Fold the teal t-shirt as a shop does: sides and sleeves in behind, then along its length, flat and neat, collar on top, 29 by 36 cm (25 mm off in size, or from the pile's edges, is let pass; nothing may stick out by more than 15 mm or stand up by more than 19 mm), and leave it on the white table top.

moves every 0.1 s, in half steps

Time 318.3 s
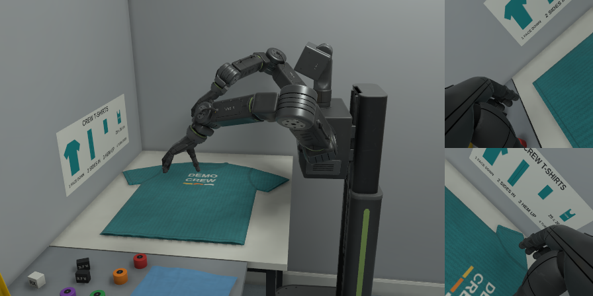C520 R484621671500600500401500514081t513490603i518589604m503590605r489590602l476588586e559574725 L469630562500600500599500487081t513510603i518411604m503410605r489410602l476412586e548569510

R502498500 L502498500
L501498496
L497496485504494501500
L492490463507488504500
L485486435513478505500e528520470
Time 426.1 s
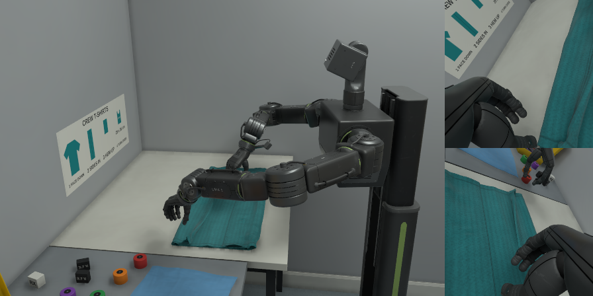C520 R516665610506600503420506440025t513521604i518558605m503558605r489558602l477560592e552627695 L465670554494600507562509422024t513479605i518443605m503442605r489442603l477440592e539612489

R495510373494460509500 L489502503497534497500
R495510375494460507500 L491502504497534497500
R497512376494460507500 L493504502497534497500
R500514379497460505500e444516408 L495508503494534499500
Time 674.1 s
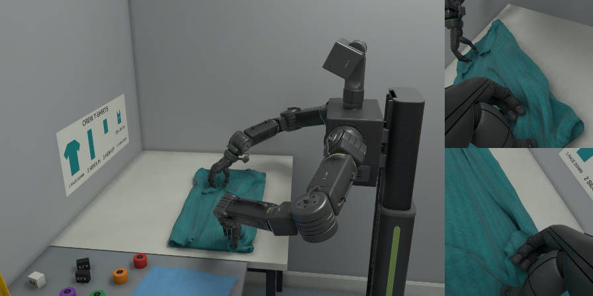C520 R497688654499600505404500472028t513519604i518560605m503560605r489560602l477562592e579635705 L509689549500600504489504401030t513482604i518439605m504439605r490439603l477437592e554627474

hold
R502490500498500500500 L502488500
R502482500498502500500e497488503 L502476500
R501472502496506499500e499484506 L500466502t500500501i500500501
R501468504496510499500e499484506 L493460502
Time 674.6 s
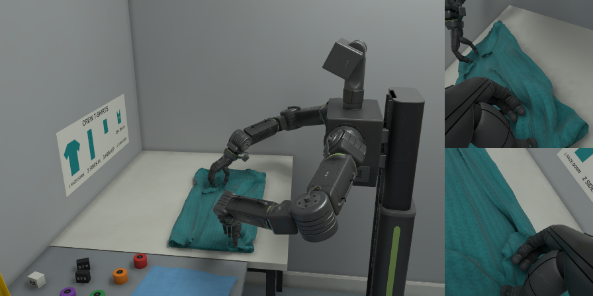C520 R497686654499600504404500473028t513519604i518560605m503560605r489560602l477562592e579633705 L509687549500600504489504401030t512482604i518439605m504439605r490439603l477437592e554626473

R501466506496516501500 L474464506
R500470510496522501500 L454470512
R501476515496526499500 L428478516500498500500e454528536
R500480516496526499500 L411482520e446534547
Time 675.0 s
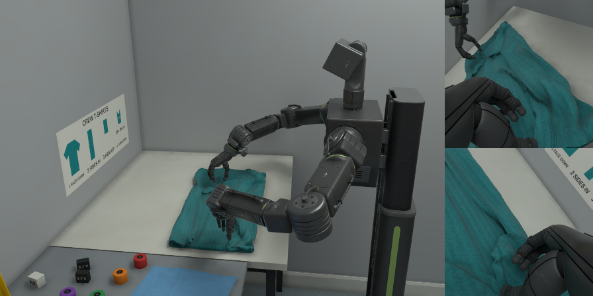C520 R496681656499600502401500483028t513519604i518560605m503560605r489560602l477562592e579632706 L503682550501600504489504401030t512482605i518439606m504439605r490439603l477437592e551628476

R502484519496526499500 L404488522e439534555
R501486521498528500500 L406492523500498500500
R503486521498530501500 L415496521500496502500
R503486521498532501500 L424500519
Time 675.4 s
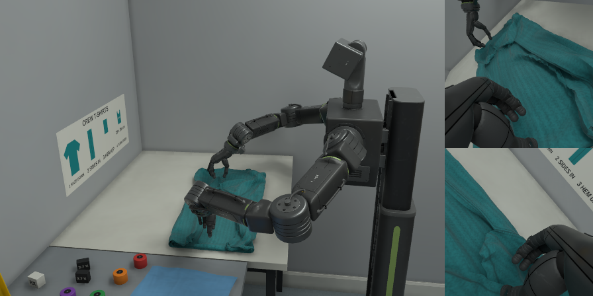C520 R496679658500600500400500496028t513519604i518560605m503560605r489560602l477562592e579631706 L489680553501600504490504401030t512482605i518439606m504439605r490439603l477437592e541633484

R503486523500534500500 L432506517
R502488525500534500500 L439510516500498502500
R501490523500532500500 L447512514
R501492521500528500500 L456514512
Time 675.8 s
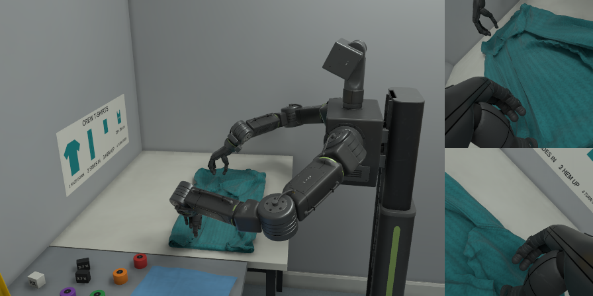C520 R496677662500600500401500517028t513519604i518560605m503560605r489560602l477562592e579631706 L477682555501600504492504400030t512482605i518439606m504439605r490439603l477437592e535636492

R502494517500522500500 L467512509500498502500
R503494513500516500500 L478510507
R504496509 L486506505
hold
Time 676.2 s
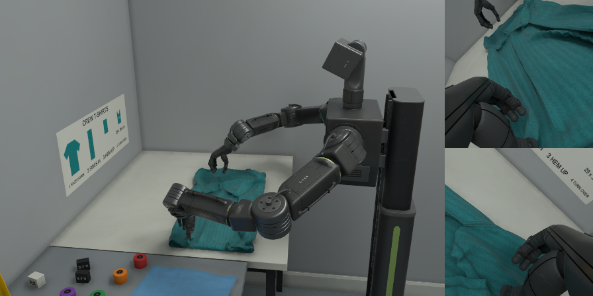C520 R496676665500600500404500527028t513519604i518560605m503560605r489560602l477562592e579631706 L472684557500600504492504400030t512482605i518439606m504439605r490439603l477437592e532637496

hold
hold
hold
R501500502500496500500t500496500i500504500m500504500r500504500l500504500
R503500505500490500500
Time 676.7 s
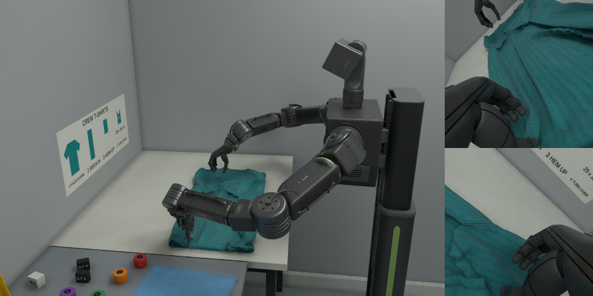C520 R496676665500600500404500527032t513517604i518561605m503562605r489562602l477564592e579631706 L472684557500600504492504400030t512482605i518439606m504439605r490439603l477437592e532637496

R506500508500482500500
R508500510500476502500 L502500499
R509500513500468502500
R511502515500462502500 L502502499
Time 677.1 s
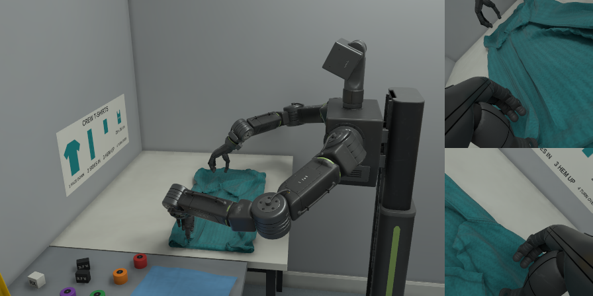C520 R497676667500600500401500513036t513515604i518564605m503564605r489564602l477566592e582631708 L472684557500600504492504400030t512482605i518439606m504439605r490439603l477437592e532637496

R511506515500456502500 L502504500
R511508515500456502500 L502504500
R511510515500454502500e523486514 L502506500
R511510515500454502500 L502506500
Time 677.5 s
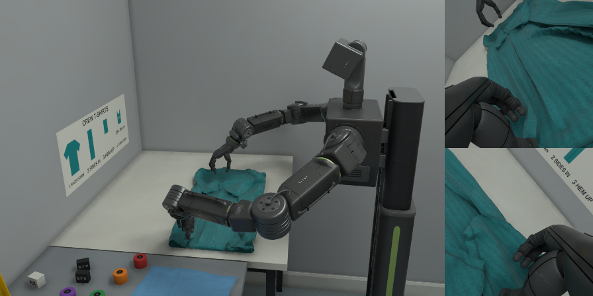C520 R498678669499600499401499488036t513515604i518564605m503564605r489564602l477566592e587629710 L472685557500600504492504400030t512482605i518439606m504439605r490439603l477437592e532638496

R511510513500454502500 L502506500
R511512513500456502500 L502506500
R510514511499456504500 L502506500
R509516513499456504500 L502506500
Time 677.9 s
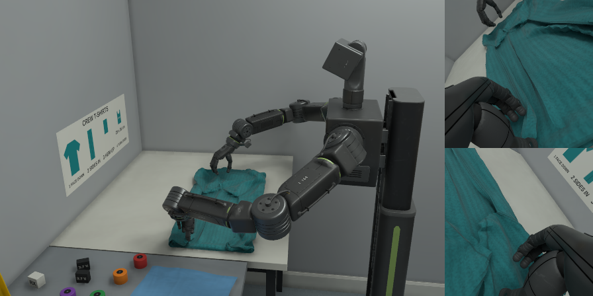C520 R500680671499600499406498467036t513515604i518564605m503564605r489564602l477566592e589628712 L472686557500600504492504400030t512482605i518439606m504439605r490439603l477437592e532638497

R508516510499454504500 L502506500
R508518508500456502500 L502508499
R508522508500462502500 L502508499
R509528506500470502500 L502510499
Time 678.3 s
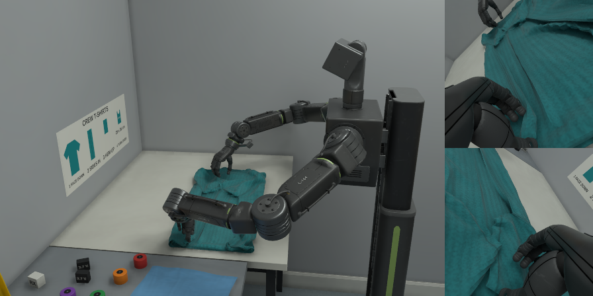C520 R501684673498600498418497443036t513515604i518564605m503564605r489564602l477566592e590629712 L472688557500600504492504400030t512482605i518439606m504439605r490439603l477437592e532639497

R509532506500478502500 L502510500
R507532504500482502500 L502508500
R505530503500488500500 L502506500t500500499
R504524501500490500500 L502506500
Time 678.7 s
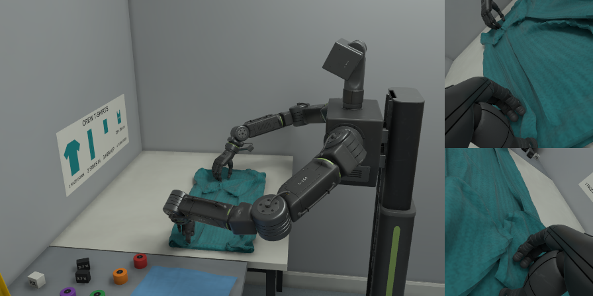C520 R502689673497600497423496436036t513515604i518564605m503564605r489564602l477566592e590631711 L472689557500600504492504400030t512482605i518439606m504439605r490439603l477437592e532639497

hold
hold
R502502500
hold
hold
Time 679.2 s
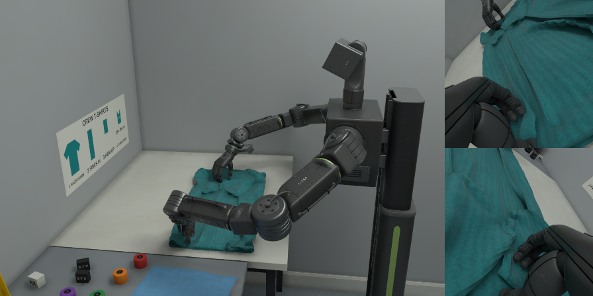C520 R502690673497600497425496434036t513515604i518564605m503564605r489564602l477566592e589632711 L472689557500600504492504400030t512482604i518439606m504439605r490439603l477437592e532640497

hold
L502500499
Rr500499500l500499500
R500498498t500505500i500496500m500495500r500495500l500495500
R499498496 Lt501500501
R497500495m500495500r500495500l500495500
R497500495t500503500i500496500m500495500r500495500l500495500
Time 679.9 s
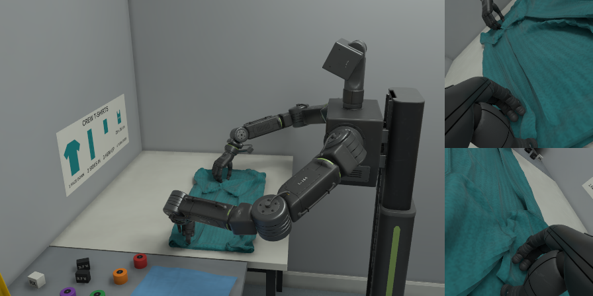C520 R501690673497600497425496434028t513519604i518560605m503559605r489559602l477561592e589632710 L472689557500600504492504400030t512482605i518439606m504439605r490439603l477437592e532640497

R495500495t500503500m500495500r500495500l500495500
R495498495i500497500m500495500r500495500l500495500 Lt501499500
R495498495t500503500i500497500m500495500r500495500l500495500
R495500495t500503500i500497500m500495500r500495500l500495500
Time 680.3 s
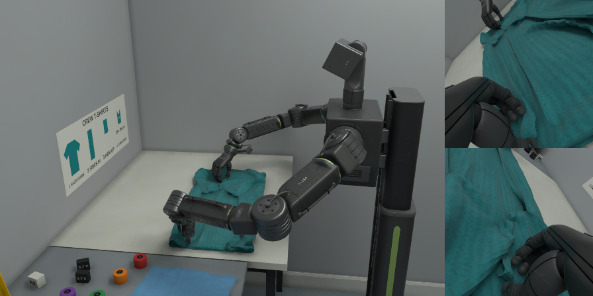C520 R500690672497600497425496434021t513522604i518556605m503554605r489553602l477555592e588633710 L472689557500600504492504400030t513482605i518439606m504439605r490439603l477437592e532640497

R495500495t500504500i500497500m500495500r500495500l500495500 Lt501500500
R496500493i500497500m500495500r500494500l500495500
Rt499504501i500497501m500495500r500494500l500495500
R497500495t499504501i500497501m500494500r500494500l500495500
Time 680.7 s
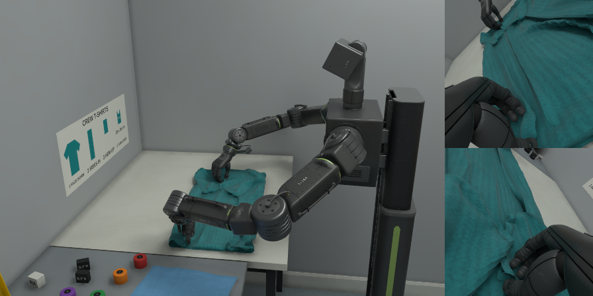C520 R499690671497600497425496434012t513526604i518553605m503548606r489546603l476549592e587633709 L472689557500600504492504400030t513482605i518439606m504439605r490439603l477437592e532640497

R495500495t500505500i500496500m500494500r500494500l500495500
R495500495t500507500i500494500m500494500r500494500l500495500
R497500495t500508500i500494500m500494500l501495500
Rt500507499i500495500m500494499l501496500
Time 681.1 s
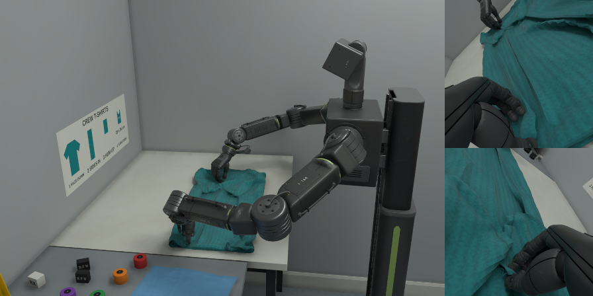C520 R499690671497600497425496434000t512531606i518547606m503542606r489539603l477542592e586633709 L472689557500600504492504400030t513482605i518439606m504439605r490439603l477437592e532640497

R500500498t500509499i500494499
Ri500493499
Rt500505499m501497499l500499500
Ri500494498
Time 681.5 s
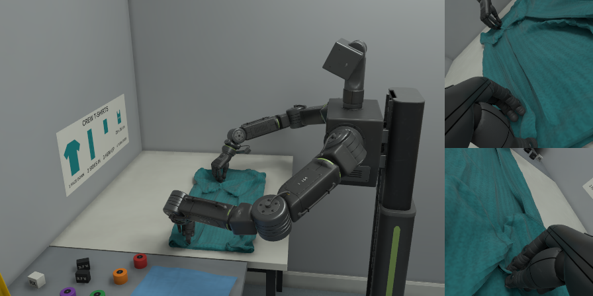C520 R498690670497600497425496434000t512531606i518544606m503541607r489539603l477540592e586633709 L472689557500600504492504400030t513482605i518439606m504439605r490439603l477437592e532640497

Rt501516495i499493497m501494497
Rt503530489i498487495m501491496
Rt505541480i497481491m502488493
R500498500t505541478i497480490 Lt501500499
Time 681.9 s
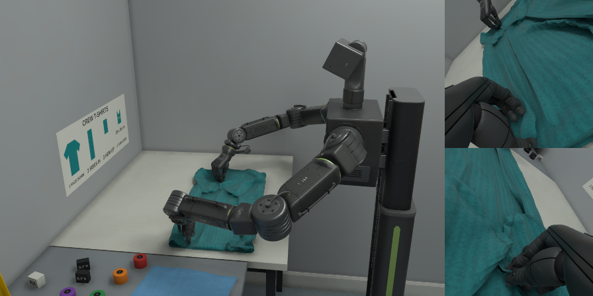C520 R498690670497600497425496434000t512535606i519544606m502541607r489539603l477540592e586633709 L472689557500600504492504400030t513482605i518439606m504439605r490439603l477437592e532640497

R500494500i497479490
R498486501500502500500
R496478501 Lt501501500
R496470501502504500500e493482502
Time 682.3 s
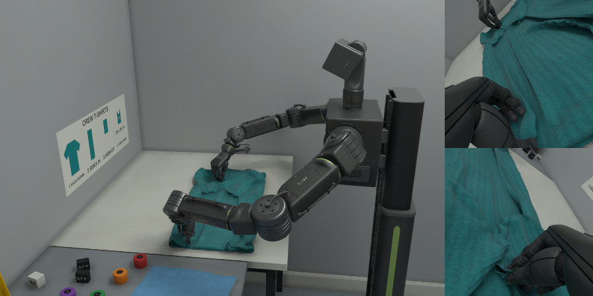C520 R498688671497600497424496435000t512536605i518544606m501541607r489539603l477540592e586632709 L472689557500600504492504400030t513482604i518439606m504439605r490439603l477437592e532640497

R498464500502506500500t506538479
R500460498500508498500
R502458499500510498500 Lt500500501
R505460497500510498500
